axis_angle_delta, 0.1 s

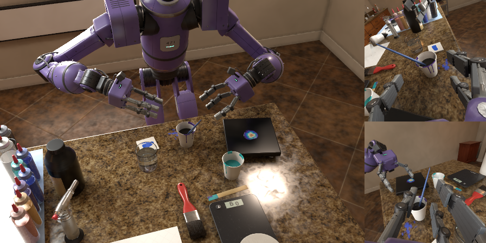R 456 -141 210, 46 84 -29, 79 -54 -29, 36. L 452 79 142, 17 -87 -46, -99 -13 -11, 96. Camera 1457 -260 1042, -72 16 -67, 24 97 -3

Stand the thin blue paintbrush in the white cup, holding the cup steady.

done
